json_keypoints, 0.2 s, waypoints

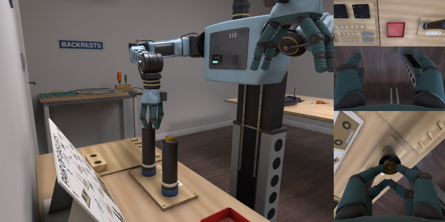R 407 -58 197, 0 0 -100, -76 -65 0, 19, tips 18 -16 129, 19 20 130, -19 1 128, -19 -8 128. L 321 372 412, 0 0 -100, 0 -100 0, 112, tips 19 66 131, 19 -66 131, -19 -66 131, -19 66 131. Base. Camera 758 632 416, -50 -84 -21, -86 51 0
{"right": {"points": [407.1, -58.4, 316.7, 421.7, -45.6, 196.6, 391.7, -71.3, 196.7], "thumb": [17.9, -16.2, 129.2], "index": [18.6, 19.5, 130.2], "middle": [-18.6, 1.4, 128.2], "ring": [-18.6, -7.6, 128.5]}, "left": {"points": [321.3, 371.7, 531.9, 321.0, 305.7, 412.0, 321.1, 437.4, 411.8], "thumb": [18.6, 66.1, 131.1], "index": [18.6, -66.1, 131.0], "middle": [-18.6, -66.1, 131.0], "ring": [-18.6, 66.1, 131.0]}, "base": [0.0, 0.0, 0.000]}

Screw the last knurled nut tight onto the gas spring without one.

{"right": {"points": [411.3, -56.3, 318.2, 423.0, -50.9, 198.2, 400.7, -62.2, 198.1], "thumb": [18.7, 14.7, 110.5], "index": [18.6, -26.0, 96.4], "middle": [-18.6, -35.1, 92.2], "ring": [-18.6, 31.4, 94.2]}, "left": {"points": [321.0, 371.1, 532.0, 320.8, 305.4, 412.0, 320.9, 437.1, 412.1]}, "base": [0.3, -0.4, 0.000]}
